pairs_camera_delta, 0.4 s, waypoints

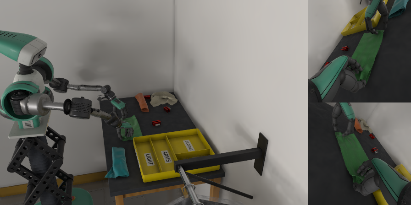R -190 212 1845, 3 87 50, 61 -41 68, 31, tips 15 24 124, 21 69 125, 4 70 125, -12 70 122, -28 72 110. L -237 105 2043, 6 89 45, -88 -17 45, 28, tips 15 -25 124, 21 -68 126, 4 -68 126, -12 -69 122, -27 -71 109. Base. Camera 1069, -3 -88 -47

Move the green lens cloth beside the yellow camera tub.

R: position x=-1 y=-36 z=-7 rotation rx=+0.4 ry=-9.0 rz=-5.6 grip=+19 thumb thumb_x=+0 thumb_y=-10 thumb_z=+0 index index_x=+0 index_y=+10 index_z=+0 middle middle_x=+0 middle_y=+10 middle_z=-1 ring ring_x=+0 ring_y=+10 ring_z=+0 little little_x=+0 little_y=+10 little_z=+0 | L: position x=-6 y=-44 z=-12 rotation rx=-2.3 ry=+1.5 rz=-4.4 grip=+1 thumb thumb_x=+0 thumb_y=+0 thumb_z=+0 index index_x=+0 index_y=+0 index_z=+0 middle middle_x=+1 middle_y=+0 middle_z=+0 ring ring_x=+0 ring_y=+0 ring_z=+0 little little_x=+0 little_y=+1 little_z=+0
